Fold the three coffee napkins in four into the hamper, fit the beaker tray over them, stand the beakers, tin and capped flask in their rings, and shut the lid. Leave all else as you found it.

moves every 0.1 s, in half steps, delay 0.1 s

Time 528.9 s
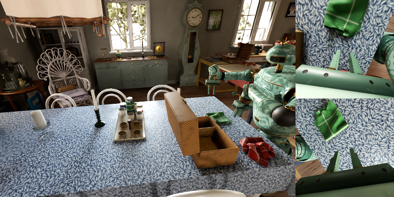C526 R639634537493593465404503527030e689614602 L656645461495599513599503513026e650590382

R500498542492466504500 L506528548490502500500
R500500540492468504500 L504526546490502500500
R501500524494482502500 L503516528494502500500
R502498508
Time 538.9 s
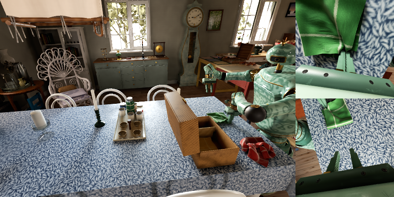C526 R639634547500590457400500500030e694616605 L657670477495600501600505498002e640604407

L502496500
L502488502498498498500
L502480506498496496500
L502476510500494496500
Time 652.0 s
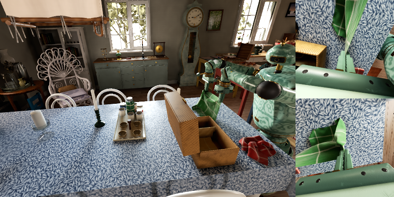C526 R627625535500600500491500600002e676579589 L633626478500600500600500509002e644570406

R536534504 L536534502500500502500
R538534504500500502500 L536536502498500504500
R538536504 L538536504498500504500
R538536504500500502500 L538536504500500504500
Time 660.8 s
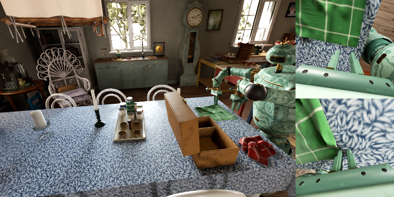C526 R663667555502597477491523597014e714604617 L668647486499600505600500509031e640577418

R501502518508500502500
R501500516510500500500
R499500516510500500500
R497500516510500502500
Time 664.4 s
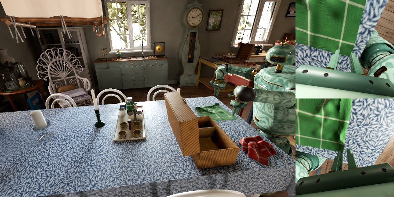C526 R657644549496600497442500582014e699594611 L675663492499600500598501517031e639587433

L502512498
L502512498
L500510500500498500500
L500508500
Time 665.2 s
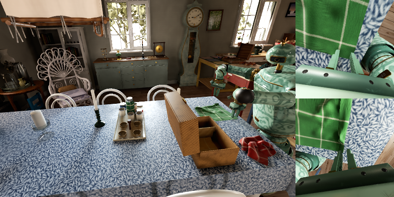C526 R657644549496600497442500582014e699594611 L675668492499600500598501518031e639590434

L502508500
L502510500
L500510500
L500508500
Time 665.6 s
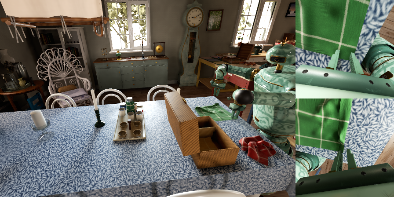C526 R657644549496600497442500582014e699594611 L675670492499600500598501518031e639592434

L500500500
hold
hold
hold
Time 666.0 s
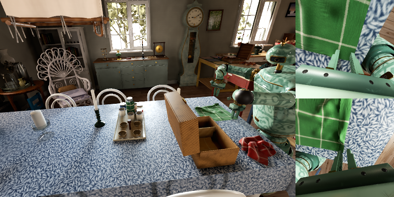C526 R657644549496600497442500582014e699594611 L675670492499600500598501518031e639592434

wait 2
L500500498500500500497
L500502498
hold
L502504500
L502504500500500502497
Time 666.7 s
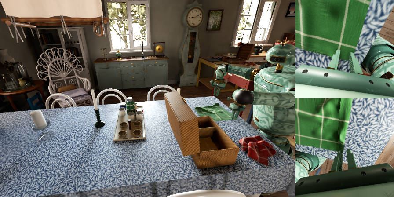C526 R657644549496600497442500582014e699594611 L675670492500600500598500518028e639592434

hold
hold
hold
L500504500500500500497
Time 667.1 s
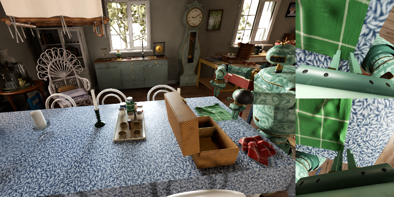C526 R657644549496600497442500582014e699594611 L675670492499600500598501518025e639592434

hold
hold
hold
L500506500500500502497
hold
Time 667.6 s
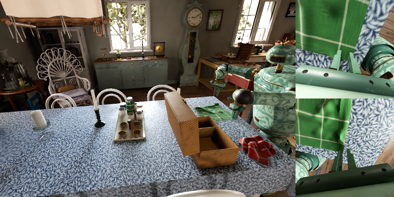C526 R657644549496600497442500582014e699594611 L675670492500600500598500518022e639592434

L498504498
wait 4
L500506500
hold
L500504500
hold
hold
hold
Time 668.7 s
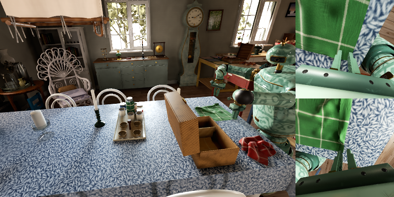C526 R657644549496600497442500582014e699594611 L675670492499600500598501518019e639592434

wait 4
L500506500500500500500
L500504500500500500497
L500504500500500500497
L498504500500500502497
L498504500500500502492
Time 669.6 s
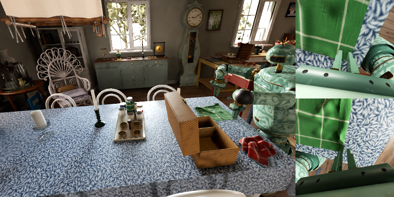C526 R657644549496600497442500582014e699594611 L676670492500600500598500518013e639592434

hold
L500506498500500500510
hold
L502504500
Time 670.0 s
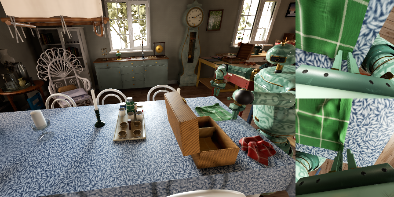C526 R657644549496600497442500582014e699594611 L675670492499600500598501518016e639592434

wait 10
L500506498
hold
L500504500
hold
hold
hold
hold
hold
hold
hold
hold
L500506498
hold
hold
L500504500
hold
hold
hold
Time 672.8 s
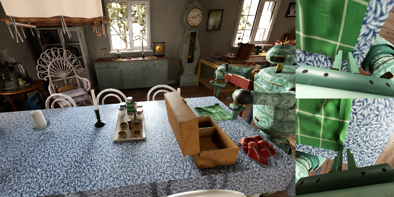C526 R657644549496600497442500582014e699594611 L675670492500600500598500518016e639592434

hold
hold
hold
hold
hold
L500506498
hold
L500504500
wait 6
L500506498500500502496
hold
L500504500
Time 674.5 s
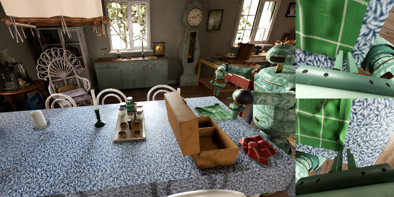C526 R657644549496600497442500582014e699594611 L675670492499600500598501518012e639592434

hold
L500504498500500500497
L500504498500500500507
hold
hold
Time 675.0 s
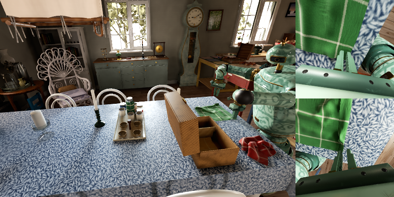C526 R657644549496600497442500582014e699594611 L675670492499600500598501518009e639592434

L500504500500500500497
hold
L500506500500500502506
hold
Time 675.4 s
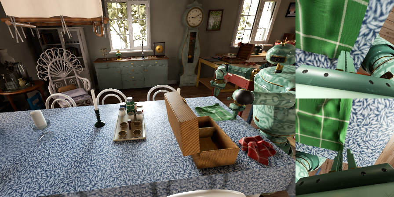C526 R657644549496600497442500582014e699594611 L675670492500600500598500518002e639592434

L500504500
L500504498500500500497
hold
L502504500500500500507
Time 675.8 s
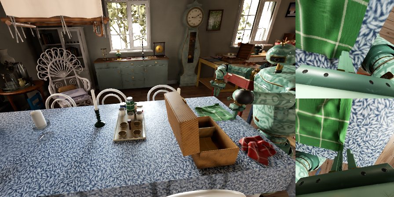C526 R657644549496600497442500582014e699594611 L675670492499600500598501518000e639592434

hold
hold
L500504500500500500495
hold
hold
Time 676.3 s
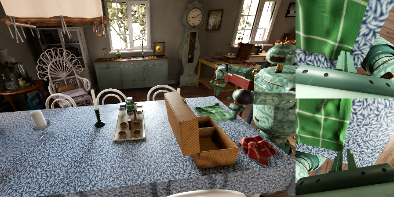C526 R657644549496600497442500582014e699594611 L675670492499600500598501518000e639592434

hold
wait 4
R504504494502486500517
R507510488502472498500
R511514485502468498500
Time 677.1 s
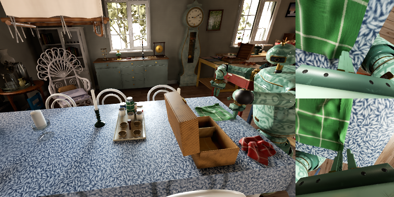C526 R657644549496600497439500579014e698594611 L675670492499600500598501518000e639592434

R511514485502468498500 L500506500
R509514486502468498500
R509514486502468498500
R509512486502468500500
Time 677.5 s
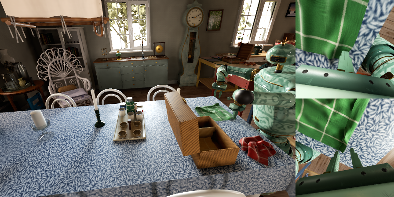C526 R659648545499600498420500560031e695598609 L675670492499600500598501518000e639592434

R509512488502468500500
R509512488502468498500
R509514486502468498500
R509514488502468500500
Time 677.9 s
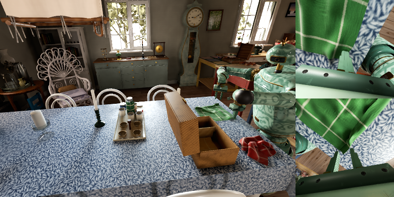C526 R661651543500600499408500539031e693600607 L675670492499600500598501518000e639592434

R508512492500470500500
R506512492500470500500
R506514492500470500500
R506514492500470500500
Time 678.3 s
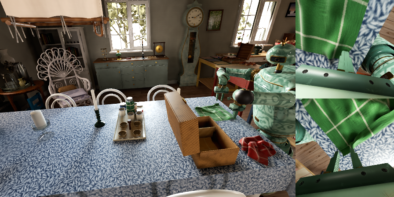C526 R663653541500600500402500520031e692602606 L675670492499600500598501518000e639592434

R506514492500472500500
R506512492500472500500
R506512492500470500500
R506512494500470500500
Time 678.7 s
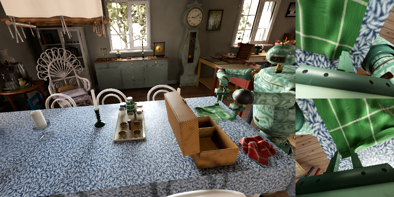C526 R664657539500600500400500495031e691607605 L675670492499600500598501518000e639592434

R506512494500472500500
R504508496500484500500
hold
hold
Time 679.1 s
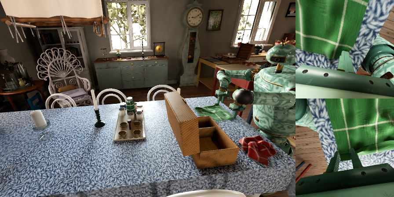C526 R665659538500600500402500479031e691609605 L675670492499600500598501518000e639592434

R500500500500500500500
R498500498500500500469
R488504495
R476508491
R469510489
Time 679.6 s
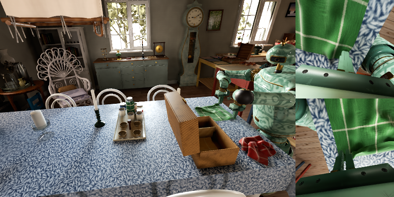C526 R663660537500600500402500479000e689609603 L675670492499600500598501518000e639592434

R469510489
R471512489e485518483
R473512489
R480514493
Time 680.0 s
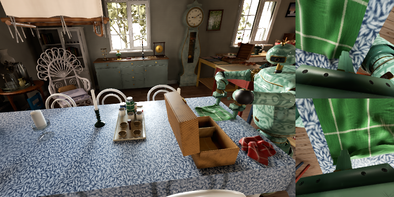C526 R657662535501600500402501479000e687611600 L675670492499600500598501518000e639592434

R488516497
R496516500
R496516500
R494518500
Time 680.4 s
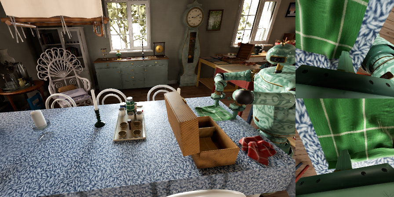C526 R654666534501600500402501479000e686615599 L675670492499600500598501518000e639592434

R496516498
R498510498
hold
hold
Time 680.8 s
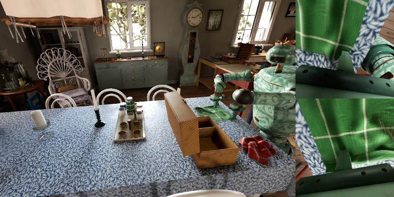C526 R653669534500600500402500479000e686617598 L675670492499600500598501518000e639592434

hold
R500498504
R498498508
R498500510
R498500510
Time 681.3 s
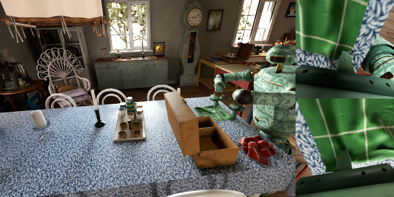C526 R653668535500600500402500479000e686616599 L675670492499600500598501518000e639592434

R498500510
R499500512
R499500512
R498500510
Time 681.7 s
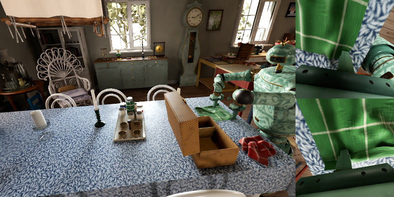C526 R653669537500600500402500479000e688616600 L675670492499600500598501518000e639592434

R498500510
R499500512500500502500
R499498512
R498498510
